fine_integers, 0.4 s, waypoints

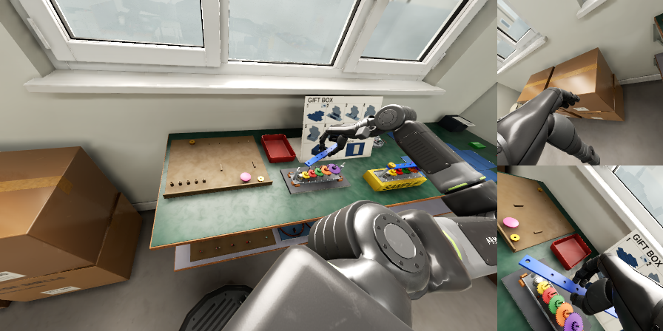R 210 -634 166, 1 0 -100, 98 -18 1, 14, tips 15 30 124, 24 59 126, 7 60 125, -10 43 56, -22 41 51. L 450 241 248, 0 0 -100, -100 0 0, 96, tips 15 12 123, 21 -106 124, 4 -106 125, -13 -107 122, -28 -104 102. Base. Head -46 41. Camera 121 -61 558, 42 -54 -73, -71 -70 10
20973,-63427,16628,24106,20038,73,1445,1542,3026,12416,2425,5924,12566,690,6017,12480,-1002,4313,5573,-2192,4148,5073,45003,24108,24838,-22214,22213,16,9600,1504,1199,12309,2110,-10567,12423,397,-10620,12530,-1255,-10691,12154,-2815,-10438,10221,0,0,0,-7977,7213

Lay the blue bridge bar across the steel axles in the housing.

19593,-64495,13301,26791,16337,18,13,1844,5255,11604,2201,4701,12107,607,5106,12077,-1014,4339,5561,-2133,4102,5114,45023,24114,24836,-22220,22218,14,9600,1504,1199,12309,2110,-10566,12423,397,-10620,12530,-1255,-10691,12154,-2815,-10438,10221,38,11,6,-7970,7207
